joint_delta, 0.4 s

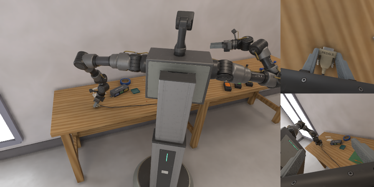R joints 37 69 7 138 -45 37 -64, 355 -224 560, 15 97 -19, 97 -19 -18, 110. L joints 68 87 -128 110 -38 -45 14, 202 648 25, 2 45 -89, 100 -5 0, 40. Torso joints 831. Base. Camera -942 35 1007, 81 15 -57, 19 -98 0

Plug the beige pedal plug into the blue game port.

R504499496499499499500500 L537554550548402500509490 B500500500
